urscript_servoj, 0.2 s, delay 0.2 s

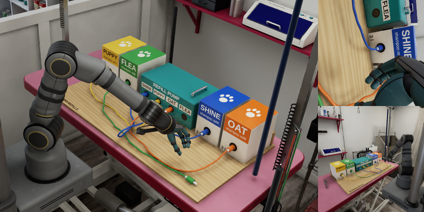R joints 54 8 11 122 60 18 -123, 417 -275 939, 10 -48 -87, 96 27 -4, 34, tips 13 16 105, 18 63 105, 3 63 105. Torso joints 512. Base. Camera -536 -992 1889, 63 55 -55, 69 -72 7
servoj([0.9392, 0.1386, 0.1952, 2.1340, 1.0514, 0.3089, -2.1382])
rq_move(146)
set_thumb([0.013, 0.016, 0.105])
set_index([0.018, 0.063, 0.105])
set_middle([0.003, 0.063, 0.105])
set_torso([0.512])
set_base([0.000, 0.000, 0.0000])

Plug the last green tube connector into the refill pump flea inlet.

servoj([1.0441, 0.2560, 0.1693, 2.0768, 1.2814, 0.2884, -2.2208])
set_base([0.000, 0.000, -0.0001])
